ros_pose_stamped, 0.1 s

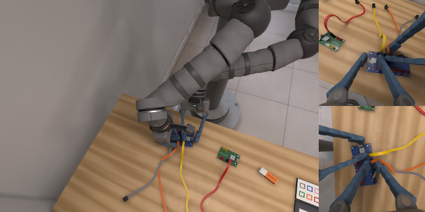R 561 -335 29, 5 24 -97, 98 -22 0, 14. L 547 -272 22, 65 -15 -75, -22 -98 1, 31. Camera 797 -342 725, -49 -6 -87, 4 100 -9
right_pose: {position: {x: 0.5611, y: -0.3355, z: 0.0292}, orientation: {x: -0.774, y: -0.622, z: -0.096, w: 0.076}}
right_gripper: {position: 0.0140}
left_pose: {position: {x: 0.5468, y: -0.2725, z: 0.0220}, orientation: {x: 0.929, y: -0.102, z: 0.354, w: 0.043}}
left_gripper: {position: 0.0305}

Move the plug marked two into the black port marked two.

right_pose: {position: {x: 0.5602, y: -0.3421, z: 0.0575}, orientation: {x: -0.774, y: -0.622, z: -0.095, w: 0.076}}
left_pose: {position: {x: 0.5470, y: -0.2732, z: 0.0180}, orientation: {x: 0.931, y: -0.099, z: 0.350, w: 0.039}}
left_gripper: {position: 0.0392}
